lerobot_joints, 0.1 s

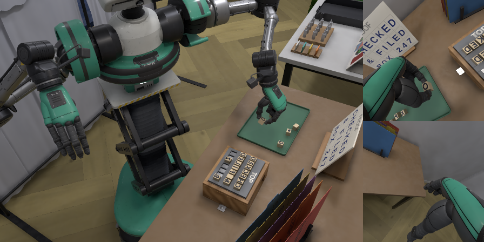R joints 24 70 23 139 80 -106 41, 352 -301 366, 1 0 -100, 100 0 1, 96, tips 15 -12 123, 21 106 124, 4 106 125, -13 107 122, -28 104 102. L joints 87 87 -90 131 67 -74 75, 386 295 153, -23 -20 -95, -86 -41 30, 7, tips 15 -31 124, 16 -61 125, 7 -45 63, -10 -43 56, -22 -42 51. Torso joints 269. Base. Camera 983 -316 954, -64 31 -70, 48 88 -5
{"right_j1.pos": 24.2, "right_j2.pos": 70.4, "right_j3.pos": 23.1, "right_j4.pos": 139.2, "right_j5.pos": 79.8, "right_j6.pos": -106.2, "right_j7.pos": 40.7, "right_grip.pos": 100, "right_thumb_x.pos": 15.0, "right_thumb_y.pos": -12.1, "right_thumb_z.pos": 123.1, "right_index_x.pos": 21.1, "right_index_y.pos": 105.7, "right_index_z.pos": 124.2, "right_middle_x.pos": 4.0, "right_middle_y.pos": 106.3, "right_middle_z.pos": 125.3, "right_ring_x.pos": -12.5, "right_ring_y.pos": 106.7, "right_ring_z.pos": 121.6, "right_little_x.pos": -28.1, "right_little_y.pos": 104.4, "right_little_z.pos": 102.2, "left_j1.pos": 87.4, "left_j2.pos": 87.4, "left_j3.pos": -89.7, "left_j4.pos": 131.5, "left_j5.pos": 66.7, "left_j6.pos": -74.2, "left_j7.pos": 74.9, "left_grip.pos": 7, "left_thumb_x.pos": 14.7, "left_thumb_y.pos": -31.0, "left_thumb_z.pos": 124.1, "left_index_x.pos": 15.6, "left_index_y.pos": -60.5, "left_index_z.pos": 125.3, "left_middle_x.pos": 6.6, "left_middle_y.pos": -44.8, "left_middle_z.pos": 62.8, "left_ring_x.pos": -9.8, "left_ring_y.pos": -42.6, "left_ring_z.pos": 55.9, "left_little_x.pos": -22.1, "left_little_y.pos": -42.1, "left_little_z.pos": 50.6, "t1.pos": 269.3, "forward.pos": 0.0, "left.pos": 0.0, "turn_left.pos": 0.0}

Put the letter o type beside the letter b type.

{"right_j1.pos": 24.2, "right_j2.pos": 70.2, "right_j3.pos": 23.2, "right_j4.pos": 139.2, "right_j5.pos": 79.8, "right_j6.pos": -106.3, "right_j7.pos": 40.7, "right_grip.pos": 100, "right_thumb_x.pos": 14.9, "right_thumb_y.pos": -12.0, "right_thumb_z.pos": 123.1, "right_index_x.pos": 21.1, "right_index_y.pos": 105.6, "right_index_z.pos": 124.3, "right_middle_x.pos": 3.9, "right_middle_y.pos": 106.3, "right_middle_z.pos": 125.3, "right_ring_x.pos": -12.6, "right_ring_y.pos": 106.7, "right_ring_z.pos": 121.6, "right_little_x.pos": -28.2, "right_little_y.pos": 104.3, "right_little_z.pos": 102.2, "left_j1.pos": 90.7, "left_j2.pos": 75.2, "left_j3.pos": -92.8, "left_j4.pos": 130.5, "left_j5.pos": 64.0, "left_j6.pos": -77.2, "left_j7.pos": 87.1, "left_grip.pos": 0, "left_thumb_x.pos": 16.0, "left_thumb_y.pos": -44.1, "left_thumb_z.pos": 120.4, "left_index_x.pos": 17.4, "left_index_y.pos": -48.7, "left_index_z.pos": 121.3, "left_middle_x.pos": 6.5, "left_middle_y.pos": -44.3, "left_middle_z.pos": 63.0, "left_ring_x.pos": -9.9, "left_ring_y.pos": -42.8, "left_ring_z.pos": 55.8, "left_little_x.pos": -21.8, "left_little_y.pos": -42.1, "left_little_z.pos": 50.4, "t1.pos": 269.1, "forward.pos": 0.0, "left.pos": 0.0, "turn_left.pos": 0.0}
